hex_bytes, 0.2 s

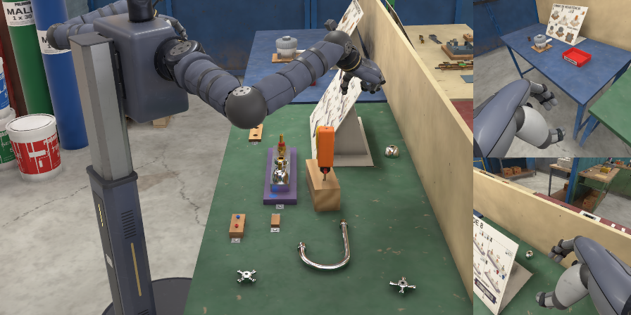R 309 535 1509, -9 87 49, 98 -1 19, 63, tips 15 8 125, 24 86 126, 6 85 125, -10 40 66, -21 39 60. L -255 555 2236, 44 87 -23, -47 0 -88, 38, tips 15 -21 124, 23 -74 125, 6 -73 126, -10 -41 66, -21 -39 60. Base. Camera 838, -2 43 90, 100 6 0

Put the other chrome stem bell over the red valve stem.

7F385A8198887376884EE8008008008008008008008008008008008008008008008008008008008008009B8800800800800800800800800800800800800800800800800800800
